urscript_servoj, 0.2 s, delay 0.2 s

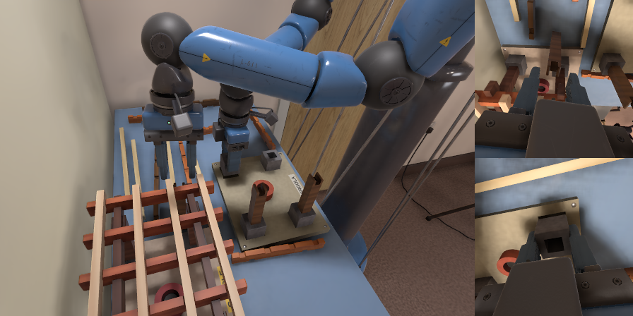R joints -37 -3 86 0 -83 37, 345 -21 818, 1 0 -100, 0 -100 0, 43. L joints -22 12 88 -11 -102 -80, 487 96 930, 4 19 -98, -99 17 0, 40. Torso joints 816. Base. Camera 515 464 1299, -27 -69 -68, -95 30 8
servoj([-0.6399, -0.0573, 1.5092, -0.0077, -1.4430, 0.6422]) # right
rq_move(139) # right
servoj([-0.3868, 0.2080, 1.5283, -0.1970, -1.7730, -1.3894]) # left
rq_move(147) # left
set_torso([0.816])
set_base([0.000, 0.000, 0.0000])

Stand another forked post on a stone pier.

servoj([-0.6377, -0.0572, 1.4988, -0.0082, -1.4325, 0.6403]) # right
rq_move(168) # right
servoj([-0.3870, 0.2081, 1.5274, -0.1969, -1.7728, -1.3890]) # left
